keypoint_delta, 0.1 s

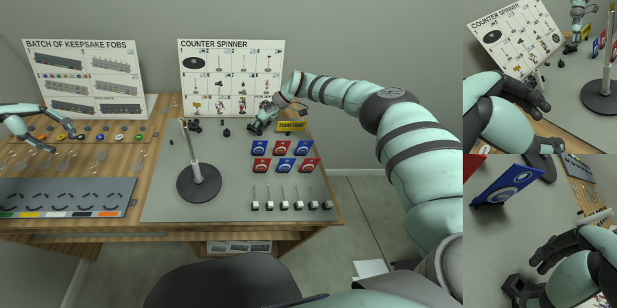R 124 499 515, -6 99 16, -93 0 -36, 29, tips 13 18 104, 20 60 106, 5 60 105. L -368 301 262, 44 86 -24, -48 0 -87, 31, tips 12 -17 105, 20 -61 106, 5 -61 106. Base. Head -10 48. Camera 551, 1 79 61, 100 -1 0

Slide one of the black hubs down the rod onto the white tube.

R500518502505500502497500499t500500500i500500500m500500500 L500500500498500496502500504t500500500i500500500m500500500 B500500500
